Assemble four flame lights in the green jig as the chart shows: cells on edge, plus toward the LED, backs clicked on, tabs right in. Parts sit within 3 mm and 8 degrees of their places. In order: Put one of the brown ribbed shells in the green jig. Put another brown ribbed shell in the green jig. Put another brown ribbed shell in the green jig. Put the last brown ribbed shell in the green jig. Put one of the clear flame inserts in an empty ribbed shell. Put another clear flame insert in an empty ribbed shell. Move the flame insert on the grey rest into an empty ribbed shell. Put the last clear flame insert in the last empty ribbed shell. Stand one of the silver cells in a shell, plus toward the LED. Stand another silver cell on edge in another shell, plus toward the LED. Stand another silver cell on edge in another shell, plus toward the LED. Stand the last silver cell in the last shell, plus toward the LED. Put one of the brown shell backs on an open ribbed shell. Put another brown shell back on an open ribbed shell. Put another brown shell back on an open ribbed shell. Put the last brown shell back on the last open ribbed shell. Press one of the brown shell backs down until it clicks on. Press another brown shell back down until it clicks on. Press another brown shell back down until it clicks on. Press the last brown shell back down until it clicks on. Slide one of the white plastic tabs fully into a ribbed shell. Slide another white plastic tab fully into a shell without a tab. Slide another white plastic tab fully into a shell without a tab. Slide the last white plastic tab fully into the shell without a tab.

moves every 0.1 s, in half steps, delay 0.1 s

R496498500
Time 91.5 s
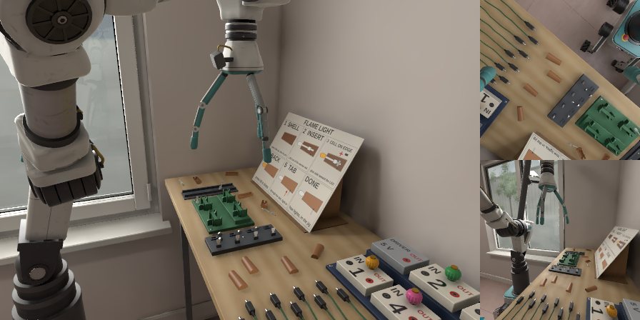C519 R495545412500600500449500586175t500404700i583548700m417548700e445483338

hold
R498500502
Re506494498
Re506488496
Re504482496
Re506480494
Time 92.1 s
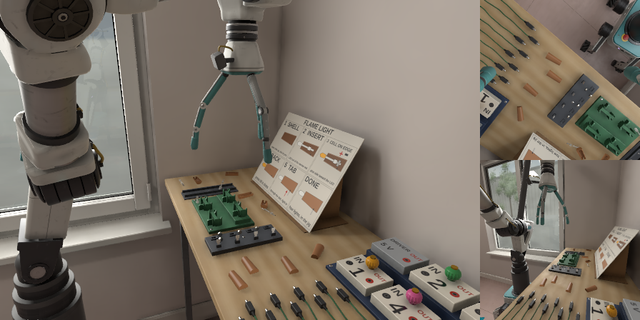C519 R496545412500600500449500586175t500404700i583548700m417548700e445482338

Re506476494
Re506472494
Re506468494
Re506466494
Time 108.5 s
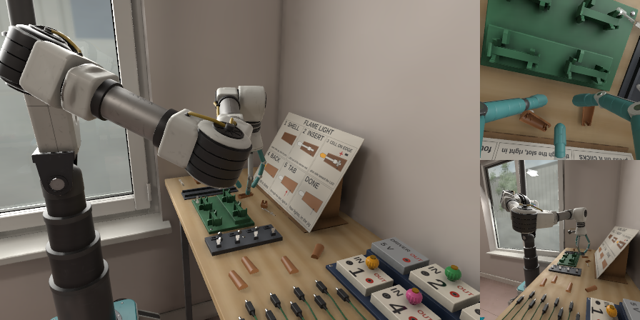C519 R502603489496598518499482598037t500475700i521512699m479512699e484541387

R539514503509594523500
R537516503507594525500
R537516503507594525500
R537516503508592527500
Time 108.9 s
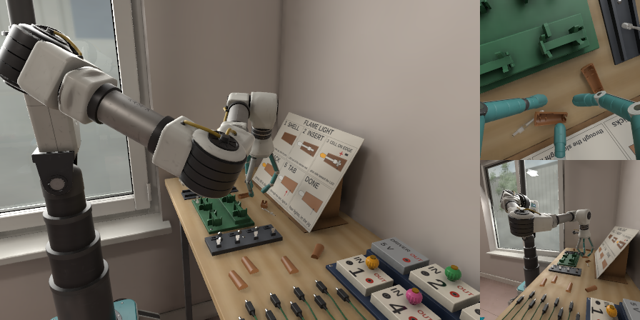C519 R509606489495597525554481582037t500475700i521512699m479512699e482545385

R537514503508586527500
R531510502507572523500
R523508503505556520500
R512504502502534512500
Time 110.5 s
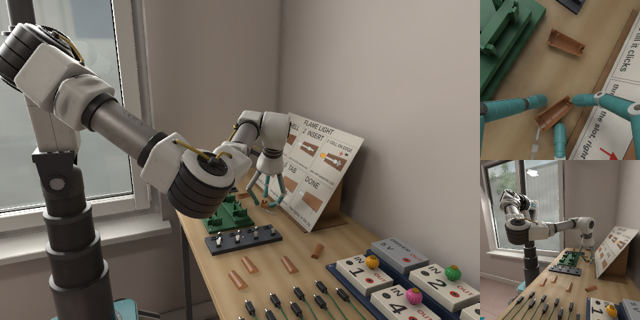C519 R516616490495593536593491536037t500475700i521512699m479512699e476554383

hold
hold
Rt500505500i496498500m504498500
hold
Rt500505500i496498500m504498500
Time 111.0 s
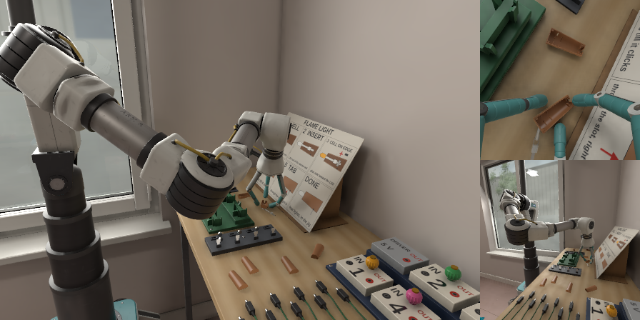C519 R516616490495593537593491536035t500476700i521512699m479512699e476554383

Rt500501500i500499500m500499500
Rt500503499i497498499m503498499
Rt500502500i498499500m502499500
Rt500503499i497499499m503499499
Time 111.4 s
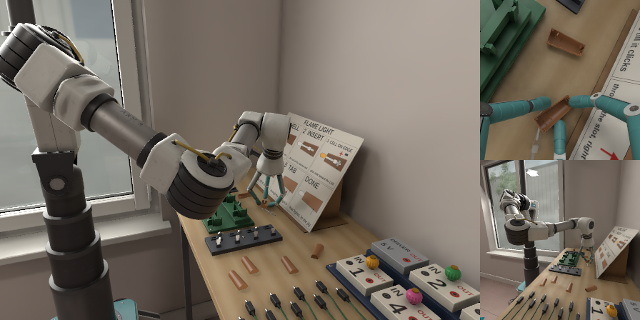C519 R516616490495593537593491536026t500481699i517510699m483510699e476554383

hold
R496484501t500502499i498499499m503498499
R494460499500498500500e509480491
R487430490502492498500i499499500
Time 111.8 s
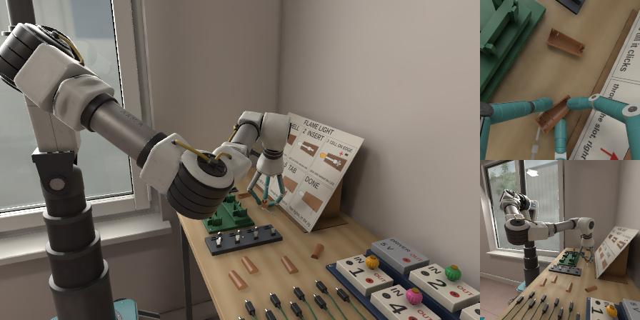C519 R516616490495593537593491536021t500483699i514508698m485510699e476554383

R477406477504484498500m501498500
R458410459505474495500t500502500
R442434439509462495500
R426468425511452493500
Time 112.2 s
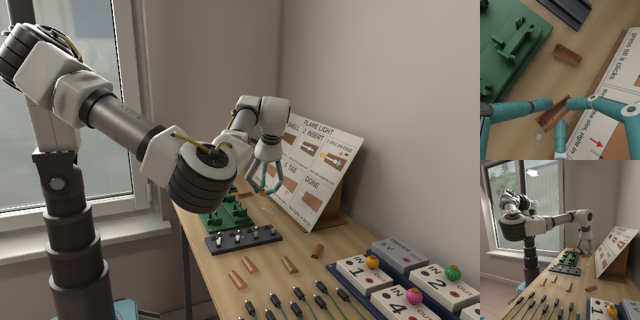C519 R512602487493592538590489543021t500483699i513508698m485510699e478548377

R421492418515448492500m502497499
R426508427513452492500
R442518443511462494500
R461520465508476497500
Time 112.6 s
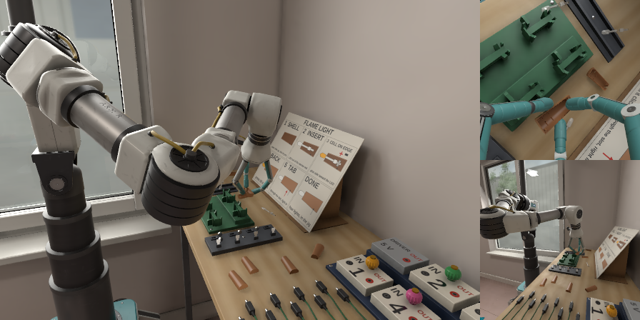C519 R500599474487590542573480565020t500483699i513507698m485509699e471544360

R480514482504488498500
hold
R496500501500498500500
R498498502
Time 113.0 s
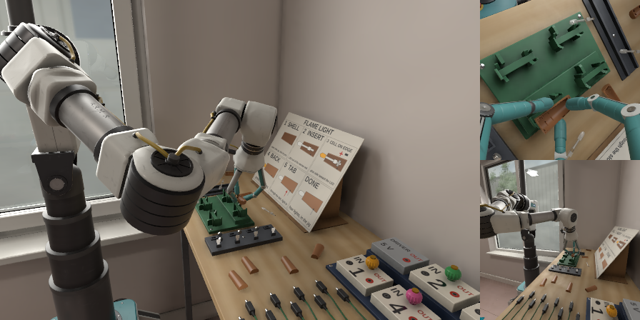C519 R495602469484588544565476572020t500483699i513507698m485509699e467544355

hold
hold
R496508499506502497500
R496520497511502494500
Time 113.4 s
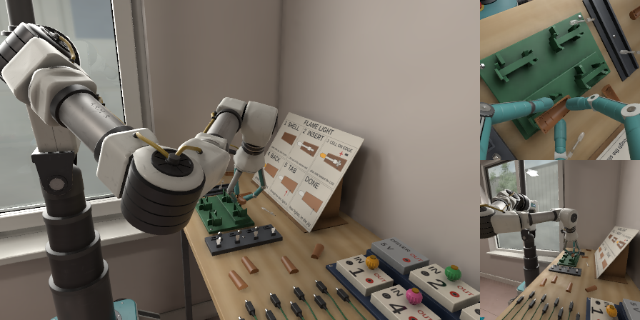C519 R495602469483588544565477572020t500483699i513507698m485509699e467544355

R493528495511502494500
R496526497507500495500
R496518499504500498500
hold
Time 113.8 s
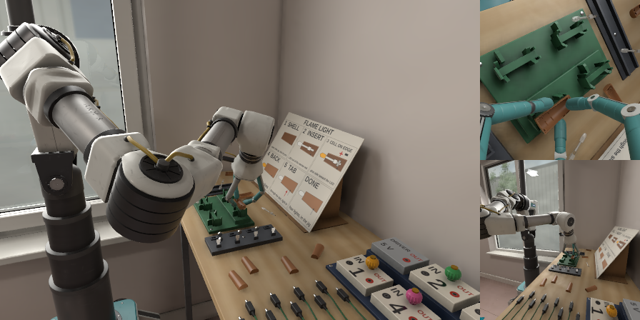C519 R494606468486586549565471570020t500483699i513507698m485509699e464545351

hold
hold
Rt500501500
Rm501499500
Rt500499500m499500500
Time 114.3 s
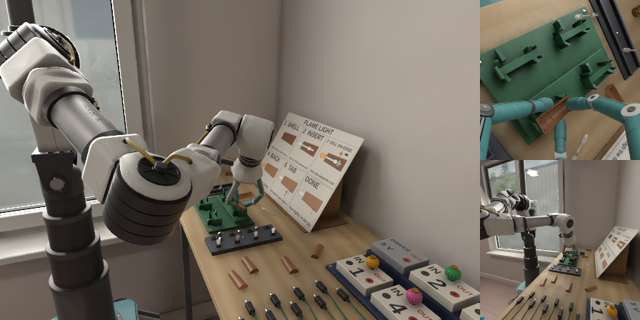C519 R494607468486586550565470570020t500483699i513507698m485509699e463545351

Rt500498500i501501500m499501500
Rt500498500i502501500m498501500
Rt500497500i503502500m498501500
R498498502
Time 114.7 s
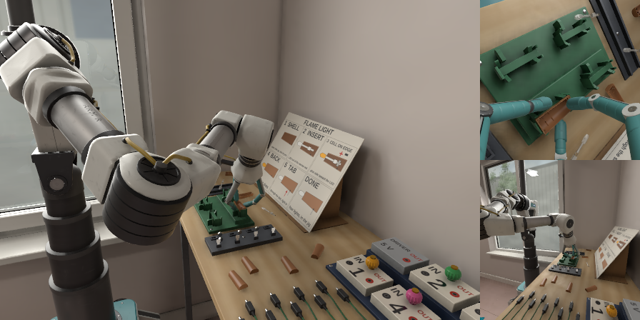C519 R494607468486586550565470570024t500481699i515508698m483511699e463545351

Rt500498500i503501501m499500500
R498496502i502501501
R498478502t500499500i502501501
R498462500m499500500
R498464500
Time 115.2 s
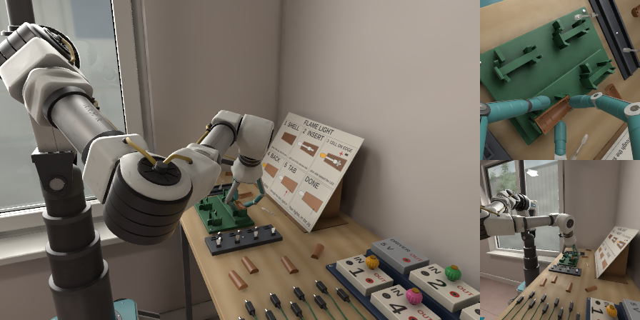C519 R494607469486586550565470570029t500479699i518510699m482511699e463545351

hold
hold
hold
hold
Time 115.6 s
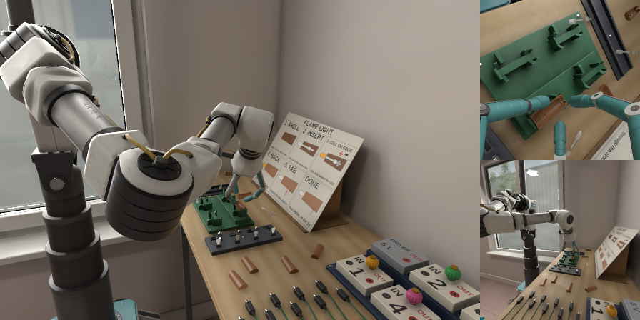C519 R494602468486586550565470570030t500478699i518510699m481511699e464543350

R487492522t500497500i503502500m497501500
R474486546
R454480581498498500500m498501500
R441478604496496501500e538532576
R431482622
